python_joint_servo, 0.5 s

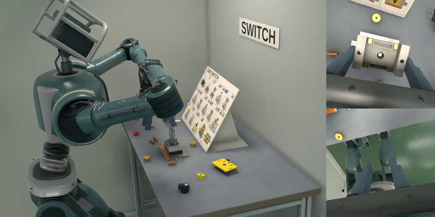R joints 111 41 -89 128 -58 92 -92, 276 -120 1023, -17 -1 -99, 0 -100 1, 33. L joints 107 28 -102 121 81 -80 -85, 410 63 954, 35 0 -94, 1 -100 0, 88. Torso joints 347. Base. Camera 29 -1456 1586, 21 91 -35, 97 -25 -7
right.servo_j([1.942, 0.716, -1.557, 2.236, -1.021, 1.612, -1.609])
right.gripper.move(0.033)
left.servo_j([1.870, 0.490, -1.778, 2.119, 1.405, -1.402, -1.488])
left.gripper.move(0.088)
torso.move(0.347)
base.move(0.000, 0.000, 0.000)

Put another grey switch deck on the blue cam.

left.servo_j([1.835, 0.484, -1.805, 2.123, 1.354, -1.383, -1.467])
left.gripper.move(0.078)
